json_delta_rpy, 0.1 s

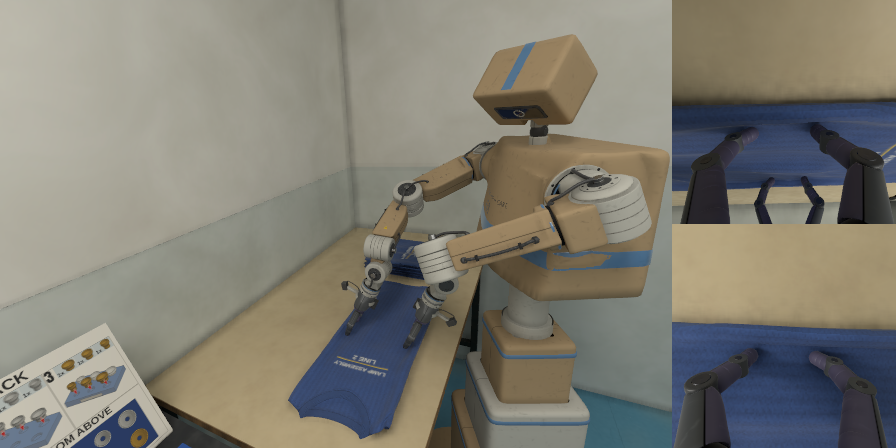R 493 -109 19, 39 -15 -91, -37 -93 0, 59, tips 0 -39 146, 0 37 146. L 317 -41 19, 40 -16 -91, 37 93 0, 59, tips 0 39 146, 0 -37 146. Base. Camera 412 859 692, 10 -94 -31, -99 -8 -9

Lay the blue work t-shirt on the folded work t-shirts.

{"right": {"position": {"x": 0.4, "y": 0.7, "z": -0.6}, "grip": 0.35, "thumb": {"thumb_x": 0.0, "thumb_y": 5.0, "thumb_z": 0.0}, "index": {"index_x": 0.0, "index_y": -4.9, "index_z": -0.3}}, "left": {"grip": 0.43, "thumb": {"thumb_x": 0.0, "thumb_y": -4.4, "thumb_z": 0.0}, "index": {"index_x": 0.0, "index_y": 5.5, "index_z": -0.2}}}
